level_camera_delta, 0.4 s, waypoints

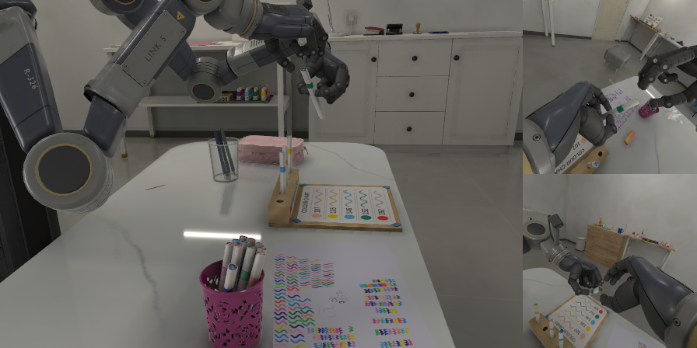R 67 67 807, 31 79 53, 90 -43 11, 26, tips 15 26 124, 24 67 126, 6 67 125, -10 40 66, -22 39 59. L 94 141 852, -51 55 -67, -83 -10 55, 1, tips 16 -34 106, 18 -55 109, 6 -45 64, -11 -43 57, -22 -41 51. Base. Camera 404, -1 33 95, 100 3 0

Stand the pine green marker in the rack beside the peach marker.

R503501498508498506500t500500500i500500500m500500500r500500500l500500500 L500500500500500500499t500495497i501505497m500500500r500500500l500500500
